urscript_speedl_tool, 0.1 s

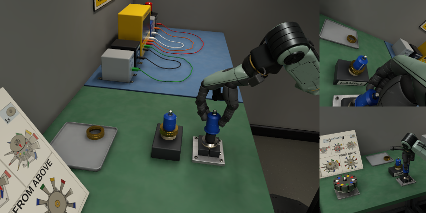R 169 394 622, 0 100 0, -76 0 66, 28, tips 20 31 148, 31 78 150, 8 78 150, -13 52 67. Camera 517, 3 51 86, 100 -6 0

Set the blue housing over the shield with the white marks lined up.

speedl(in_tool([0.002, -0.001, 0.024, 0.00, 0.00, -0.03]), a=5)
rq_move(226)
set_thumb([0.000, 0.000, 0.000])
set_index([0.000, 0.000, 0.000])
set_middle([0.000, 0.000, 0.000])
set_ring([0.000, 0.000, 0.000])
